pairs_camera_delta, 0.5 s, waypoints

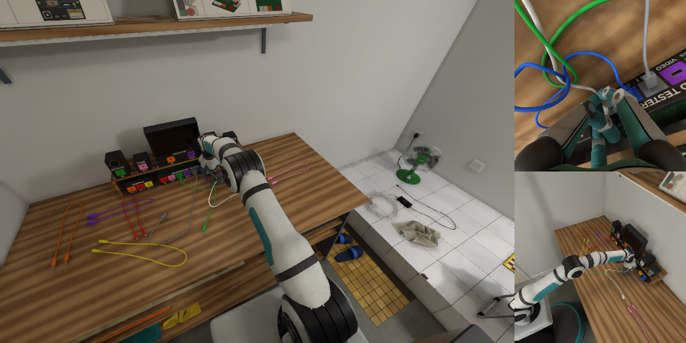R -256 -6 1096, -15 48 86, -42 -82 39, 26, tips 0 28 100, 8 -3 148, 14 11 151, -13 10 150, -7 -3 145. Base. Camera 783, 0 -73 -68

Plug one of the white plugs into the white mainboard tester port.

position x=-2 y=-3 z=+4 rotation rx=+0.1 ry=+0.0 rz=+0.0 grip=-20 thumb thumb_x=+0 thumb_y=+0 thumb_z=+0 index index_x=-2 index_y=+1 index_z=-1 middle middle_x=-10 middle_y=-8 middle_z=-4 ring ring_x=+12 ring_y=-3 ring_z=-4 little little_x=-5 little_y=+3 little_z=+4 | base forward=+0 left=+0 turn_left=+0.0
